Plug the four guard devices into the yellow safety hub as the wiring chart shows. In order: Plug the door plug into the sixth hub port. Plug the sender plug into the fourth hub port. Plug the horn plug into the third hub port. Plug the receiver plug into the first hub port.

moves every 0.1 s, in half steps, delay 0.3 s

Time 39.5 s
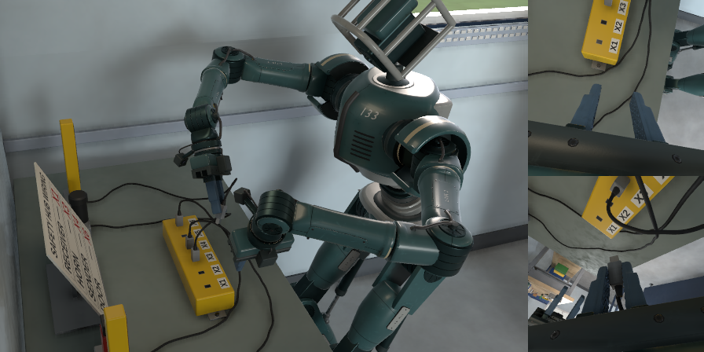C530 R482695531525580446544541580017e479644635 L499691487481587545592501538038e584657461

R489580445520552477500
R495592477510524491500
R497580497501508497500
R498554501
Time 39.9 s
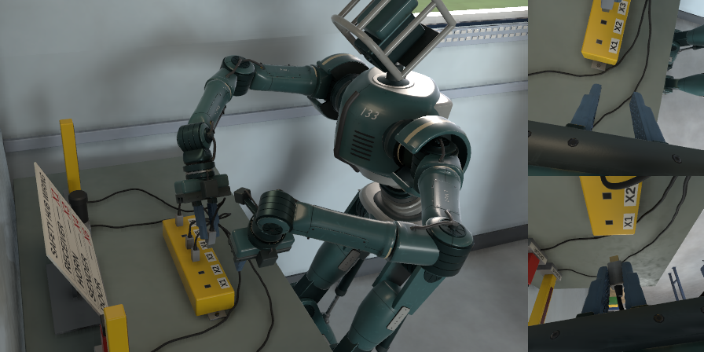C530 R479700512520586454588505547017e486643610 L499691487481587545592501539038e584657461

R501528502
hold
hold
R500500500
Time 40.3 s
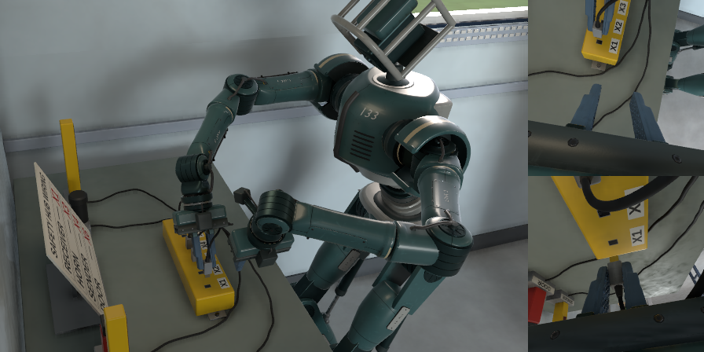C530 R478716509519587455593499537017e488652604 L499691487481587545592501538038e584657461

hold
R500506500
R503510501502500499500
R503514501
R502518499
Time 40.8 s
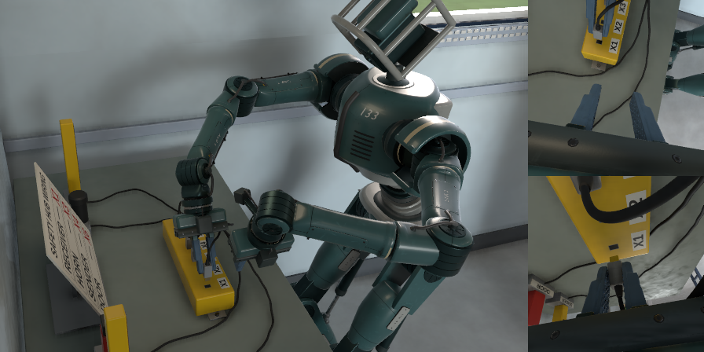C530 R478717509519587455593499537017e488652604 L499691487481587545592501538038e584657461

R500518500
R498514501
R498510501
R500510500
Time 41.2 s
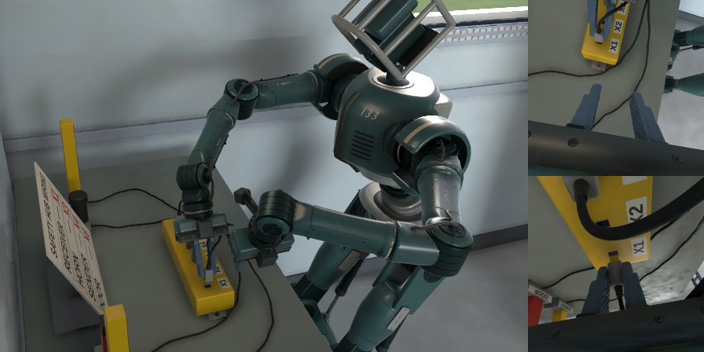C530 R478721509519588456593499537017e488654604 L499691487481587545592501539038e584657461

hold
hold
R500504500
hold
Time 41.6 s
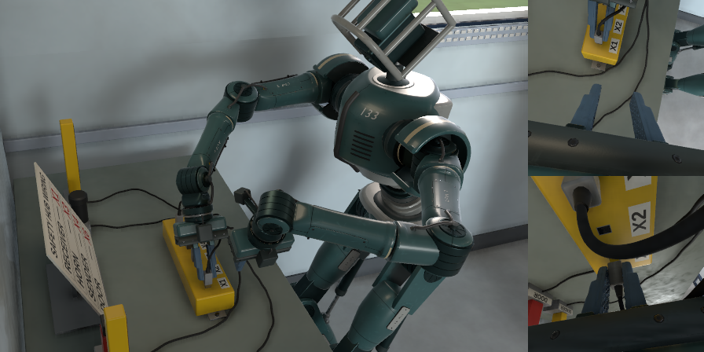C530 R478723509519588455593499537017e488656604 L499691487481587545592501538038e584657461

hold
R501514502
R501524502
R501528502
R501528502502500499500
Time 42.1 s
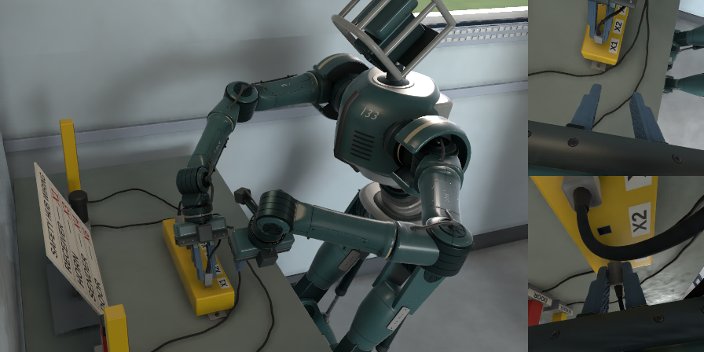C530 R478723509519587455593499537017e489656604 L499691487481587545592501538038e584657461

hold
hold
R501514502
R501506502
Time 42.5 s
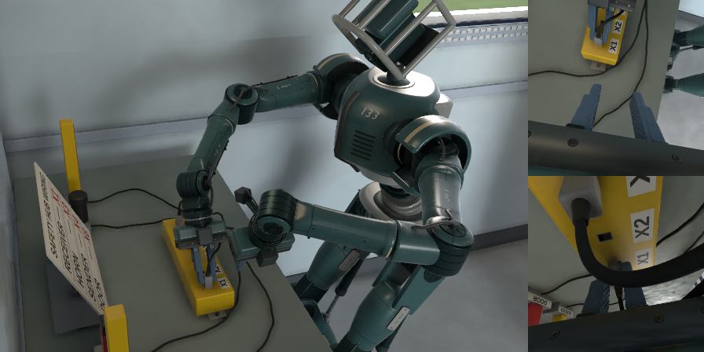C530 R478725509519587454593499537017e488657604 L500691487481587545592501538038e584657461

R501502502
R501498502
hold
hold
R501500502
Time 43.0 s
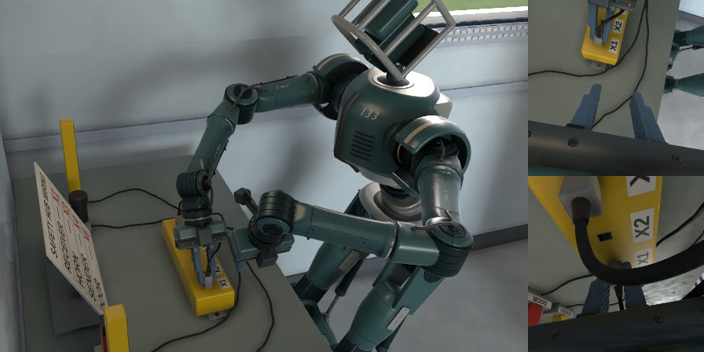C530 R478725509519587455593499537017e488657604 L499691487481587545592500539038e584657461

R501502502502500499521
hold
R500498500
R499486503
R497472509
R493456517
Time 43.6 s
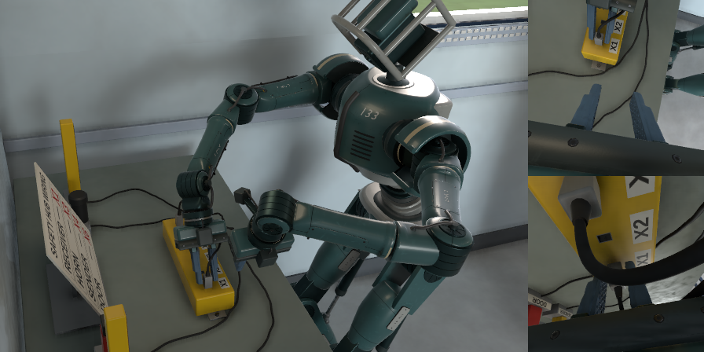C530 R478725509519588456593499537029e489657603 L499691487481587545592501538038e584657461

R490442522
R488426527
R489416531
R488420529
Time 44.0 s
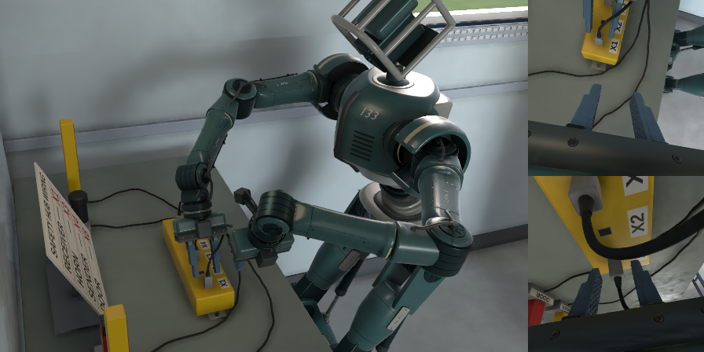C530 R477720511519588456593498537038e487653606 L499691487481587545592501538038e584657461

R490432526
R492452519
R495468512
R499484504
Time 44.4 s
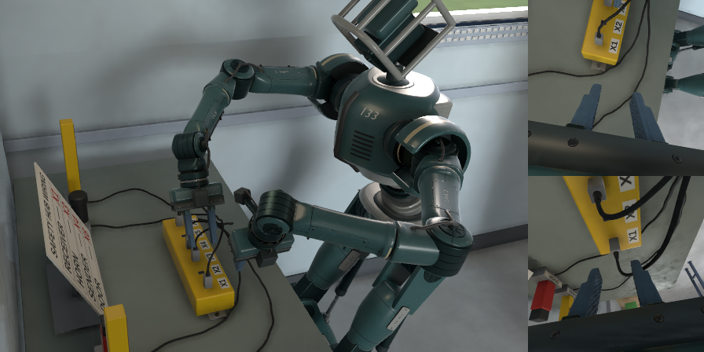C530 R475703517519588456593499537038e485643613 L499691487481587545592501538038e584657461

R498494501498500501500
hold
hold
hold
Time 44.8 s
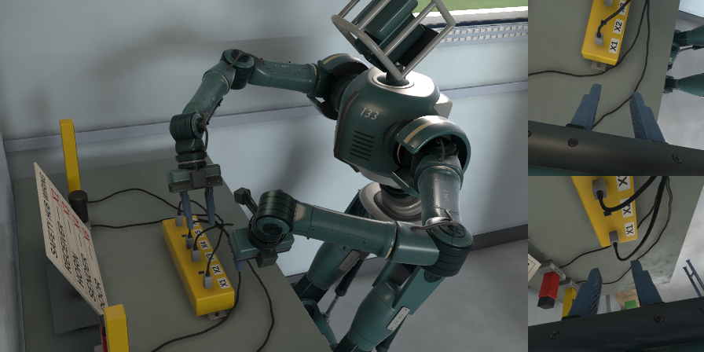C530 R474696520519588456593498537038e484639616 L499691487481587545592501538038e584657461

hold
hold
hold
hold
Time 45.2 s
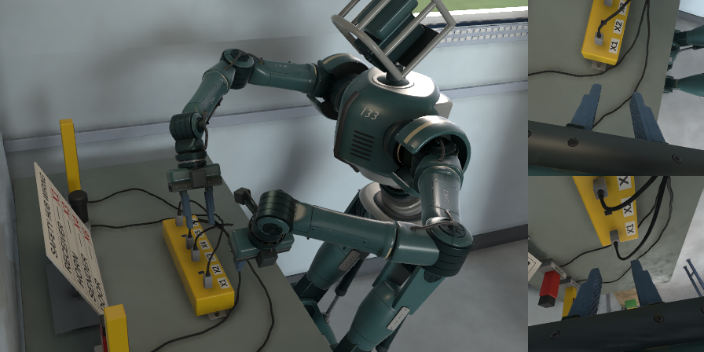C530 R473696520519587455593499537038e484639617 L499691487481587545592501538038e584657461

hold
hold
hold
hold
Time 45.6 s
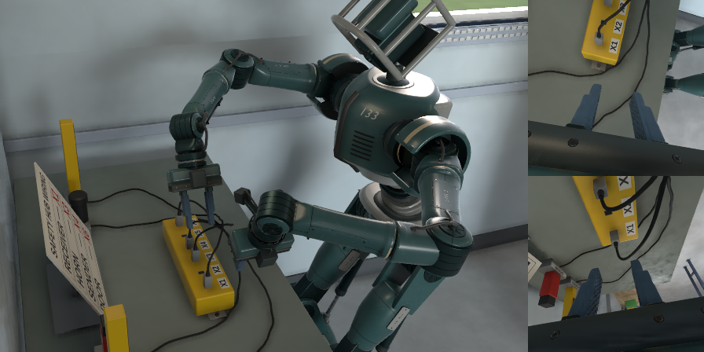C530 R473696520519587455593499537038e484639617 L499691487481587545592501538038e584657461

hold
hold
hold
hold
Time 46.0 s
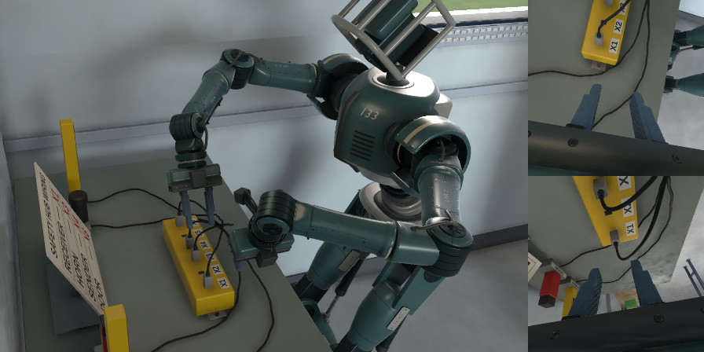C530 R473696520519587455593499537038e484639617 L499691487481587545592501538038e584657461

done
